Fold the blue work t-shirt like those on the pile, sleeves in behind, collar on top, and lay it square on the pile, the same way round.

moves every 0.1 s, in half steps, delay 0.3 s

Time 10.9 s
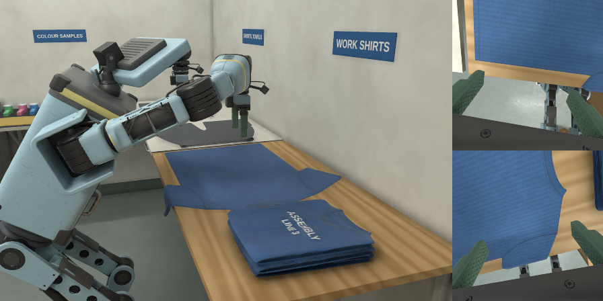C517 R516588577500600499521499402110e488546507 L457580665500600501522501402110e388540697

hold
R490500488500502500500 L499500496500498500500
R478498470500508500500 L496502489500492500500
R465496453500512500500 L492504482500488500500
R457496443500516500500 L491504477500484500500
R451496436500518500500 L489504475500482500500
R446496431500518500500 L490504473500482500500
R441496425500520500500e480490416 L488504471500480500500
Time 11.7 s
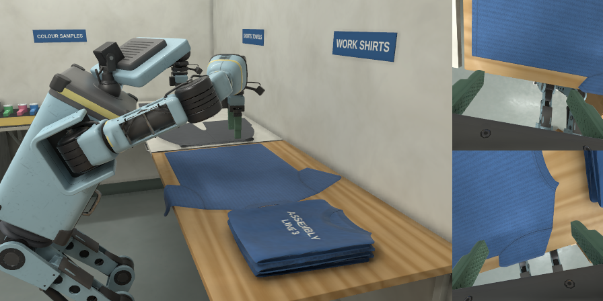C517 R509588568500600499513499401110e488544495 L456581662500600501529501404110e388539697

R440494421500522502500e474490414 L489504469500478502500
R438494419500522502500e470494415 L489506469498478502500
R438496419500520502500e465498416 L489506469498480500500
R440496421500520500500e463500420 L488504471500480500500
R441494423500520500500e460504421 L488504471500480500500
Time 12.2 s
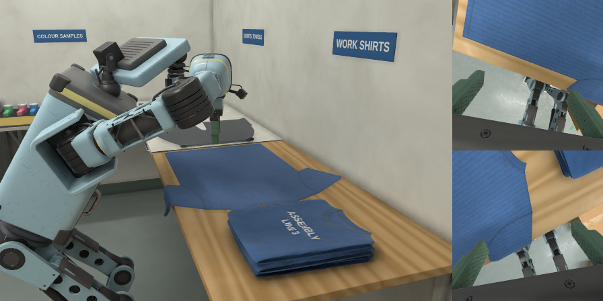C517 R494586548500600500494500400110e482542473 L453582654500600500547500412110e388536695

R446496429500520502500 L490506471500480500500
R451496436500518502500e469522438 L491506475500482500500
R455496443500516502500e474526449 L492504480500486500500
R462498450500514502500 L492502480498488500500
R475498466 L495502487498492500500
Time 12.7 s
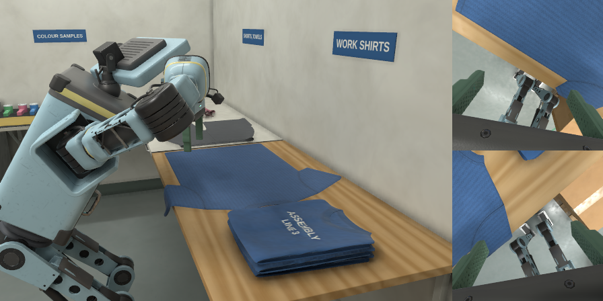C517 R479585529500600500476500403110e472545453 L450584647500600501563500422110e388533693

R489500485500504500500 L499500496500496500500
L500500500
hold
hold
hold
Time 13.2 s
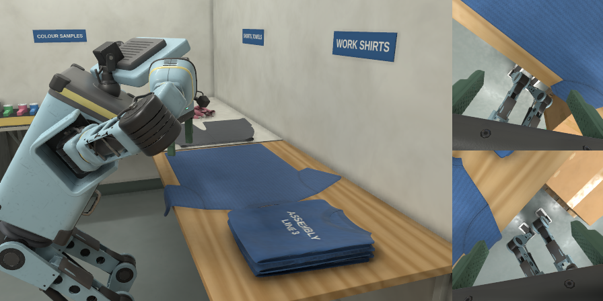C517 R473585521500600500470500405110e468548446 L449584644500600500568500426110e388531692

hold
B500503501
B500507501
B500512502
B500517503
B500521505
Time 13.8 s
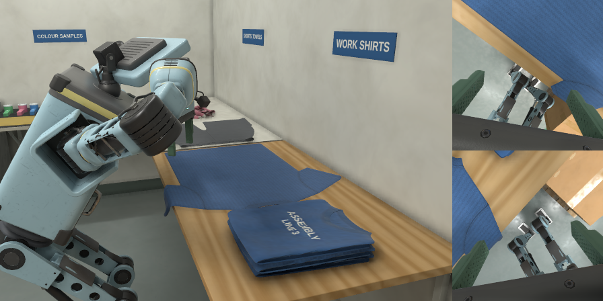C517 R473585522500600500470500405110e468548447 L449584645500600500568500426110e388531693

B500525505
B500529506
B500532506
B500534507
B500536507
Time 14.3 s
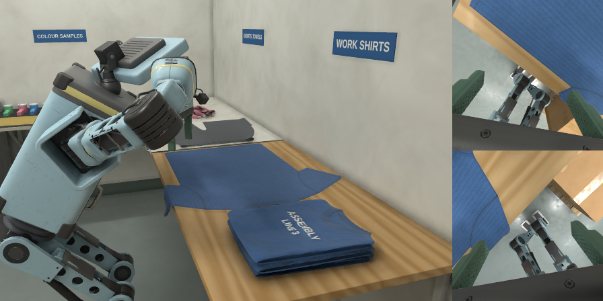C517 R471585535500600500471500404110e467548460 L444584658500600500569500428110e383531705

B499537507
B499538507
B500537508
B500537508
R502500500 B500536507
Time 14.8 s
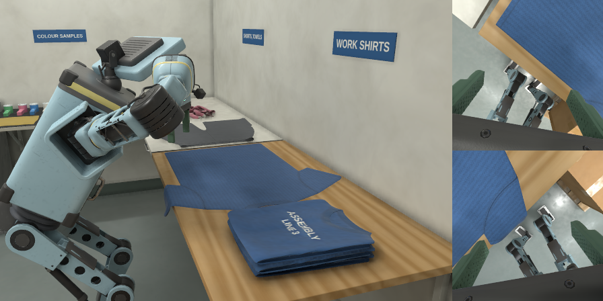C517 R467585557500600500474500403110e465548482 L437584678500600500571500429110e375531724

B500534506
B500531506
B500528506
B500524505
B500520504
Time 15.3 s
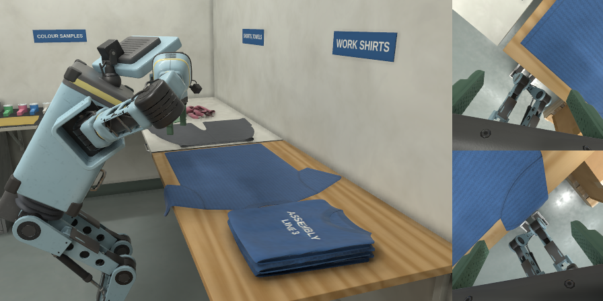C517 R463584578500600500476500403110e463548502 L430584699500600500573500431110e366531742

B499516503
B499512503
B500507502
R500500498
hold
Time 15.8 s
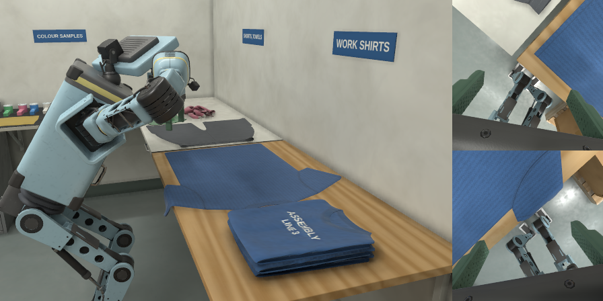C517 R460584589500600500478500402110e462548514 L425584709500600500574500432110e361531752

hold
hold
hold
hold
hold
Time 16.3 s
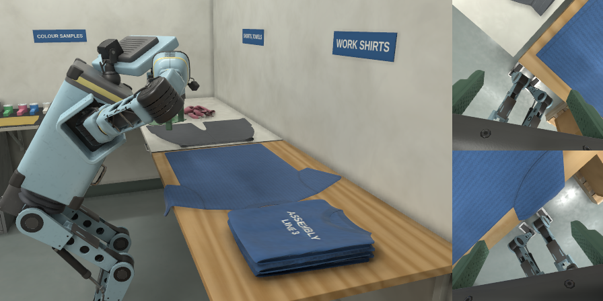C517 R460584589500600500478500402110e462548514 L425584709500600500574500432110e361531752

R501512496500506500497 L502510498500494500497
R502522492500512500492 L505522495500488500492
R504530491500516500500 L508530494500484500500
R507536489500518500495 L508532494500480500495
R505540489500520500500 L508536494500478500500
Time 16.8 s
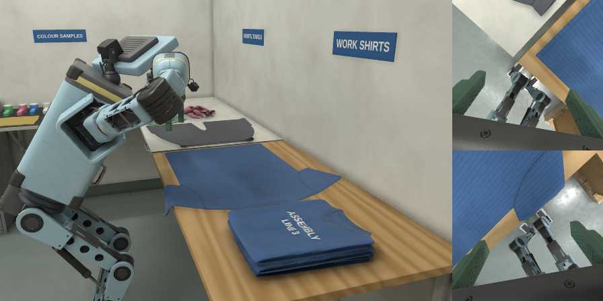C517 R460587589500600500474500403102e461549513 L426587709500600500577500436102e361531752

R505542487500522500494 L510540494500478500494
R505544487500524500500 L510542492500476500500
R505548485500526500493 L510544490500474500493
R505550485502526500500e488520481 L510546490500472500500
R507550485502528500494 L512548490500472500494
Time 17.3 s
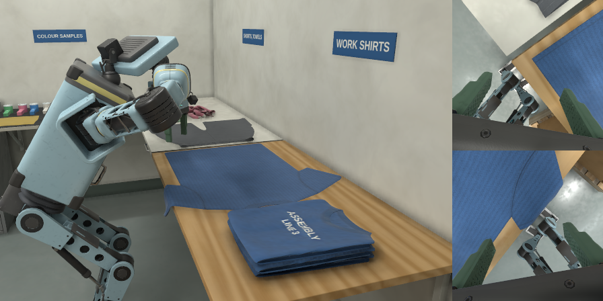C517 R462597586500600500456500410091e460555509 L428597707500600500588500452091e366530751

R508552483500528500500 L510550490500472500500
R506554483500528500493 L510550490500472500493
R506552483500528500500 L512550490500472500500
R506552483500528500493 L512548490500470500493
R508552483500528500500 L512548492500470500500
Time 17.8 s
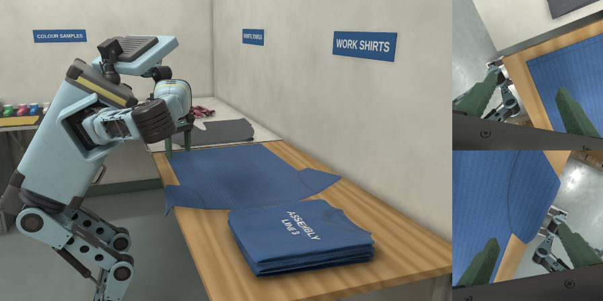C517 R463612581500600500434500425071e458561504 L431610705500600501597500477071e374528749

R507552485500528500494 L512548492498472500494e537514498
R505550485500526500500 L510548490498474500500e537528508
R505548485500526500495 L510546492500474500495e536534512
R505546485500524500500 L510542492500474500500e534536512
R507544487502524500495 L510540492500476500495e530536511
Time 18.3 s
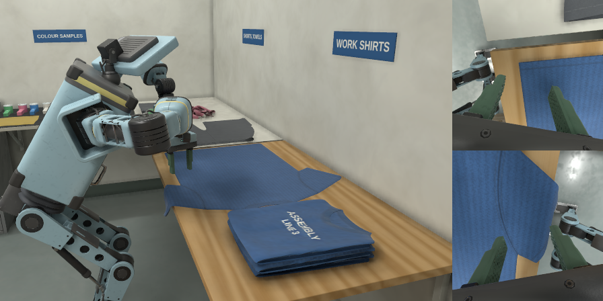C517 R465626577500600500417500444058e455569500 L434623703500600500600500503058e385530748

R507538489500522500500 L510538494500478500500e526538512
R505536489500518500497 L507534495500480500497e522536511
R504532491500516500500 L507530495500482500500e521524505
R504526493500514500500 L505524495500486498500e519512496
R501514494500508500500 L503514497500492498500e511506496
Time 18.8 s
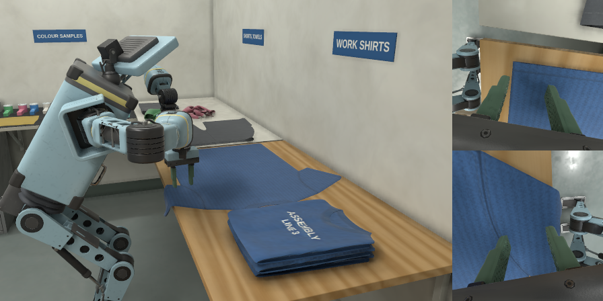C517 R467637573500600500407500462045e453573498 L437633701499600500597501525045e393540751

R500504498 L500506498
hold
hold
R500502500
R500504500
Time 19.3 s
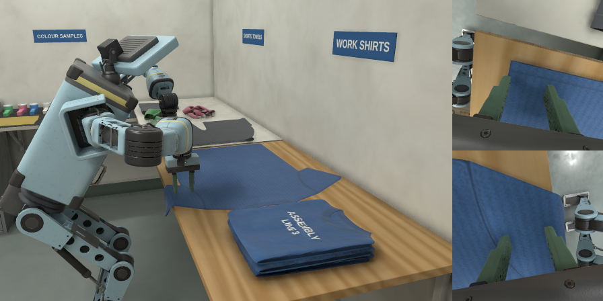C517 R467641572500600500405500469045e452574497 L438637700500600500595500531045e396542750

R500508500
R500512500
R500512500
R500512500
R500512500
R500512500
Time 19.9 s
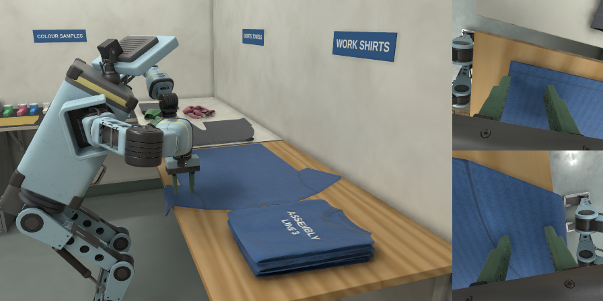C517 R467643572500600500405500468045e452575497 L438637700500600500595500531045e396542750

R500512500
R500512500
R500510500
R500510500
R500512500
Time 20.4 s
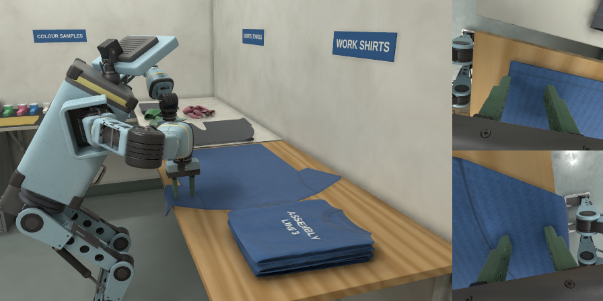C517 R467646572500600500405500468045e453576498 L438637700500600500595500531045e396542750

R500500500
hold
hold
hold
hold
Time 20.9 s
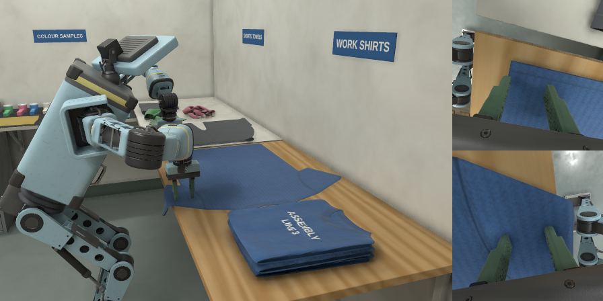C517 R467647572500600500405500468045e453577498 L438637700500600500595500531045e396542750

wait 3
R506502501
R515502505
R521502507
R521502507
R521502507
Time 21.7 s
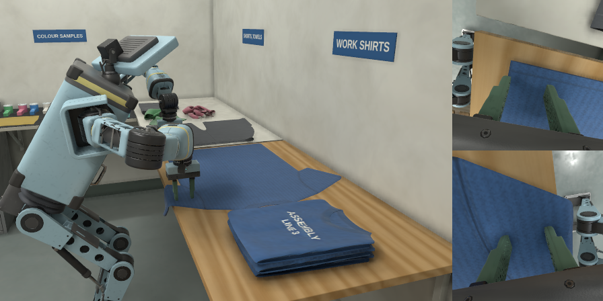C517 R468647572500600500405500468045e454577498 L438637700500600500595500531045e396542750

R521502507
R521502507
R521502507
R521502507
R521502507
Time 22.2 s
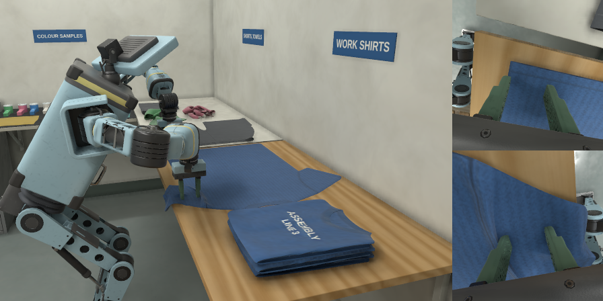C517 R473647574500600500405499468045e456576501 L438637700500600500595500531045e396542750

R521502507
R521502507
R521502507
R521502505
R521502505
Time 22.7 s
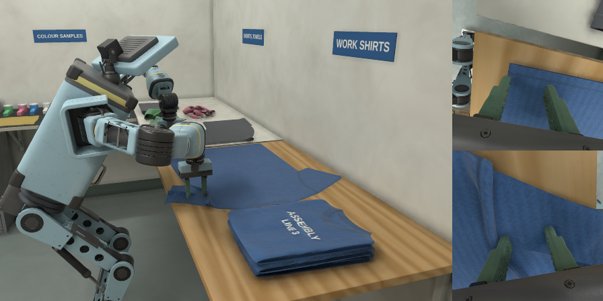C517 R478647576500600500405499468045e459576503 L438637700500600500595500531045e396542750

R523502507
R523502507
R521502507
R521502507
R521502507
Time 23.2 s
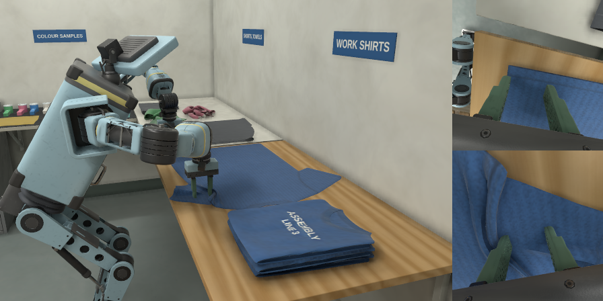C517 R484647578500600500405500468045e462576506 L438637700500600500595500531045e396542750

R516502503
hold
R502502500
hold
hold
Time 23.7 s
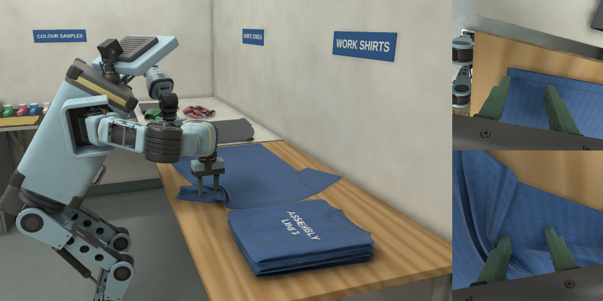C517 R488647579500600500405499468045e463576508 L438637700500600500595500531045e396542750

R497492497 L500504500
R491482496500500498497 L500506500500500500497
R487474495 L498508500
R483472494500502500500 L498510502
R479474491 L498512502e503512505
R474480490 L498514502e503518507
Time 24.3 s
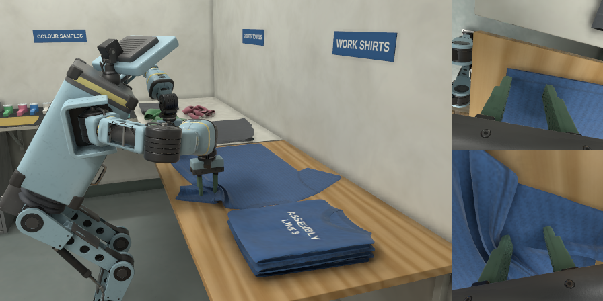C517 R487644578500600500405500468042e462575506 L438638700500600500595500531042e396542750

R470488489 L498514500e503516507
R467496491500500500496 L496514499500500500496
R463502490 L498514500
R461510489 L498514502
R462516487 L498512502
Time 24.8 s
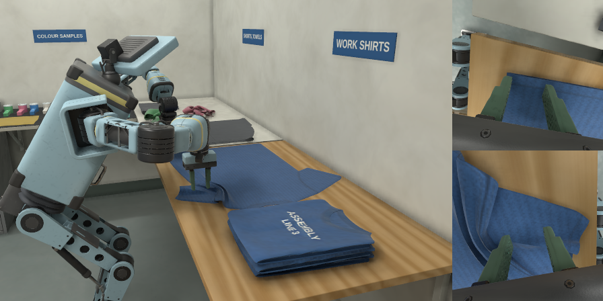C517 R480639576500600500405500469038e458574502 L437641700500600500595500531038e397545751

R463520490 L498510500
R467522491 L498510500
R471520491500500500497 L498508500500500500497
R482512496500500500497
hold
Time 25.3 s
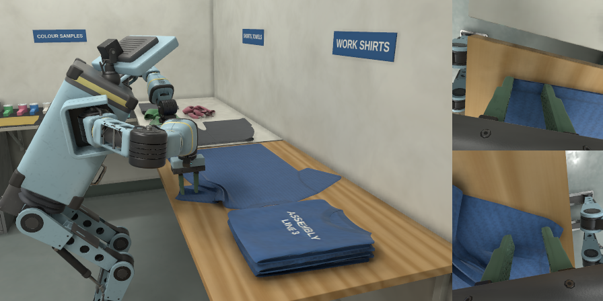C517 R470643573500600500405500469038e454577498 L437645700500600500595500531038e398547751

hold
hold
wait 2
R500504500 L500502500
R500508502 L500504500
R500512502
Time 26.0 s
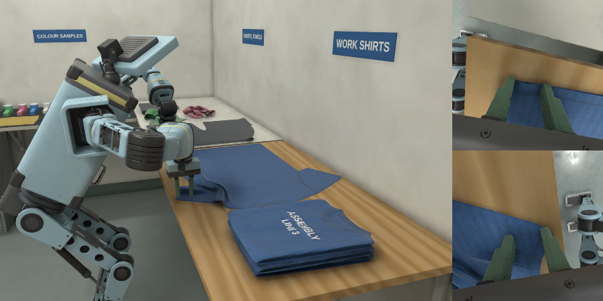C517 R468645573500600500405500469035e453577498 L436645700500600500595499531035e398547751

R499512504
R500512502 L500504500
R500508502
hold
R500506500
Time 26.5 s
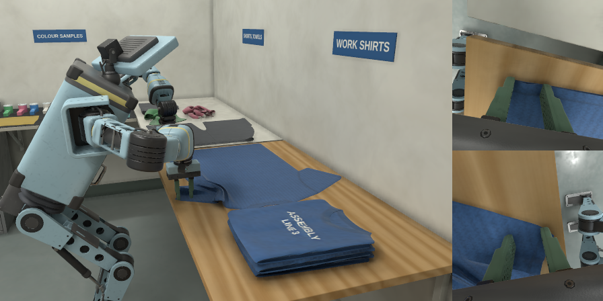C517 R467647573500600500405500469035e454578498 L437645700501600500595499531035e399547751

R502504500500500500494 L500506500500500502494
R504504501 L502504500
R506504501500500500495 L502504502500500502494
R506504501 L503504503
R504504501500500500496 L503504503500500502496
R506504501 L505506503
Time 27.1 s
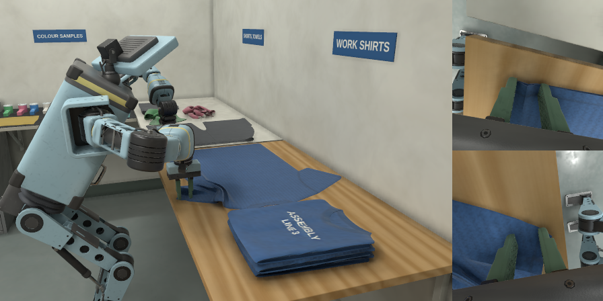C517 R468647573500600500405500469025e454578498 L437645700500600500595500531025e399547751

R506504501500500500495 L504504501500498500495
L506504501
R503504503500500500496 L503504503500500500496
R505504503 L503504503
R506504501500500500496 L504504501500500502496
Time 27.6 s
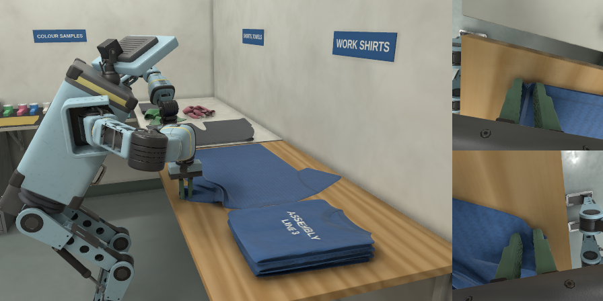C517 R469647574500600500405500469016e454578499 L438645701500600500595500532016e399547751

R506506501 L506504501
R506504501500500500497 L506504501500500500497
R506504501 L505504503
R506504501 L505504503
R506506501 L505504503
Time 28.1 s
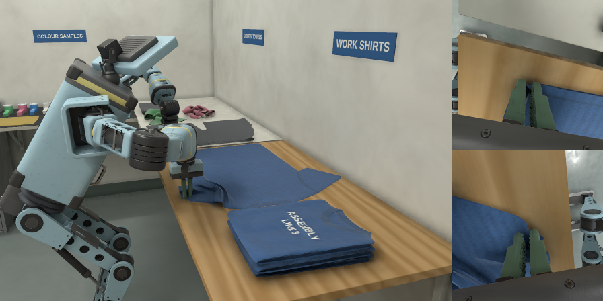C517 R470647574500600500405500469002e455578499 L439645701500600500595500531005e400547751

L506504501
R502504500 L504506501500500500490
R502504500 L504504501
hold
hold
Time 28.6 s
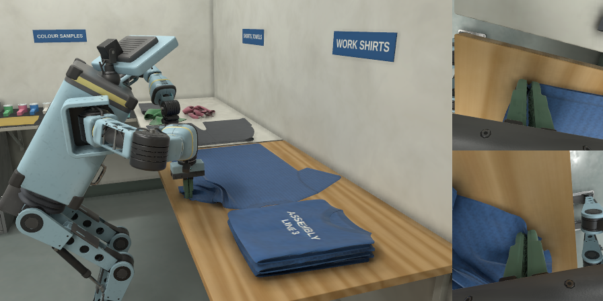C517 R471647574500600500405500469002e455578500 L440645701500600500595500531004e400547751

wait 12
R500494498 L503500503
R497482497 L506494508500500502500
R492470498498500500500 L507488506
R490458498 L503484503
R489448495 L504480501
R487442495 L504478501
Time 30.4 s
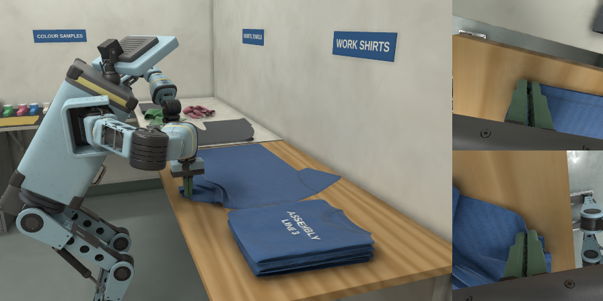C517 R470644574500600500405500469002e455577499 L441644702499600500595501531004e399547751

R485440495 L508476502
R485438495 L509476504
R485438495 L511478505
R485440495 L511480505
R487442495e493478496 L514480503
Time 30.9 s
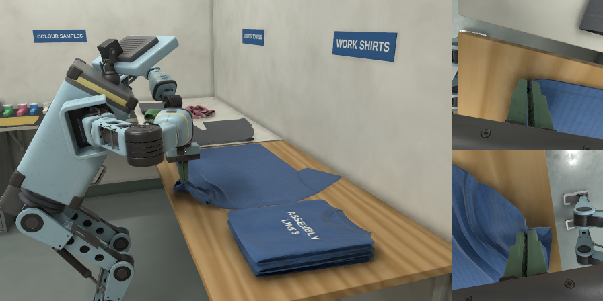C517 R467628573500600500405500469002e452573497 L442638703499600500595501531004e397544751

R493444496e495476497 L513482505
R513446505 L515482505
R538450513 L517482506
R553454518 L521484507
R557458519 L521486507
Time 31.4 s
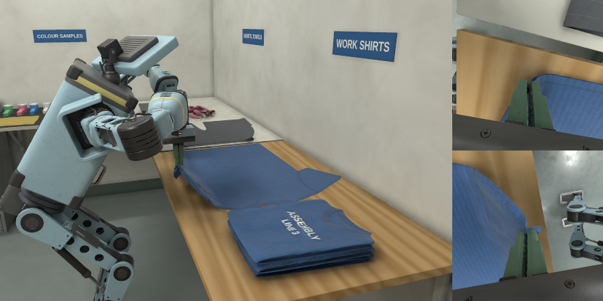C517 R465612572500600500405500469002e451568497 L446633704499600500595501531004e396542750

R559462519 L521488507
R561468520 L523488507
R561474520e526482530 L523492507
R559480519e524484530 L521494507
R556484517e522486530 L521494509
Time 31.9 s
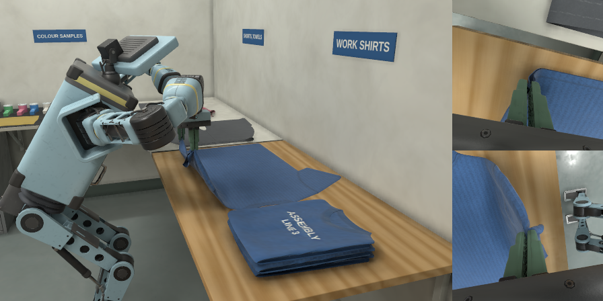C517 R481601577500600500405500469002e459563505 L451629706499600500595501531004e397541749

R552490516e521492527 L519496508
R546494514e517492524 L515498505
R534498512 L512500503
R517496506 L508500502
L502500500
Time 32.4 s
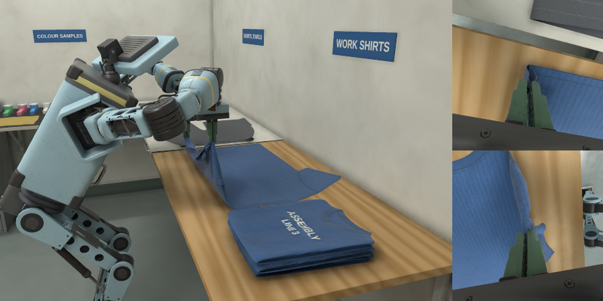C517 R495598582500600500405500469002e465560513 L456628708499600500595501531004e399542748

R500500500
hold
hold
hold
hold
hold
